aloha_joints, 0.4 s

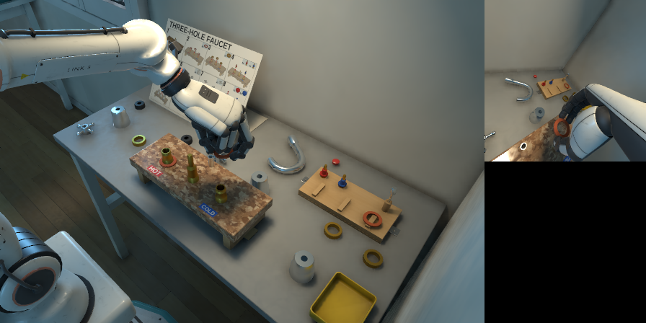R joints -6 -10 118 -60 71 64, 528 -70 206, 2 -1 -100, 48 -88 2, 39, tips 22 35 177, 34 96 178, 9 95 178, -14 60 79, -31 60 73. Torso joints 392. Base. Camera 86 -519 777, 54 47 -70, 66 -76 -1
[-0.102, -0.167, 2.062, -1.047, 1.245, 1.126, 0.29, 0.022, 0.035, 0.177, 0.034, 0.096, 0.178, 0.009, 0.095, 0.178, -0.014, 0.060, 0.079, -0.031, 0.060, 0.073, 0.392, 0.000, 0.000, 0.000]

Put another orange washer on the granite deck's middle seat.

[-0.281, -0.241, 2.077, -1.098, 1.479, 1.151, 0.18, 0.022, 0.045, 0.175, 0.033, 0.091, 0.177, 0.009, 0.091, 0.177, -0.014, 0.061, 0.079, -0.031, 0.060, 0.073, 0.392, 0.000, 0.000, 0.000]
